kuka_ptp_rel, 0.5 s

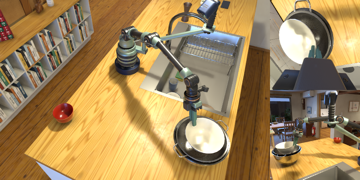R joints -55 61 36 64 91, 379 536 1088, 19 27 -94, -55 -77 -33, 3. Camera 999 521 1968, -59 -28 -76, -42 91 -1

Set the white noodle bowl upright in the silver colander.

PTP_REL {A1 0.05, A2 1.57, A3 5.42, A4 -7.38, A5 0.07}
GRIP(0.5)
